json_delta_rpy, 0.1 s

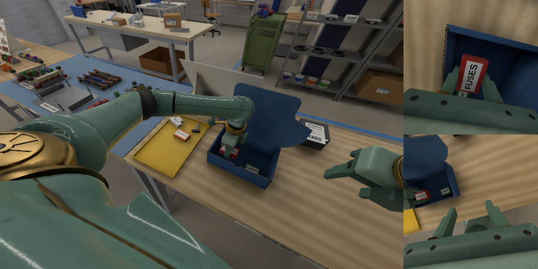R 407 -116 1120, 34 14 -93, 5 -99 -13, 60. L 478 174 925, -1 0 -100, 99 11 -1, 44. Base. Head 36 48. Camera 113 47 1425, 54 40 -74, 59 -81 0

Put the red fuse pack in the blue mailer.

{"left": {"position": {"x": -0.2, "y": 0.0, "z": -14.7}, "grip": 0.31}}
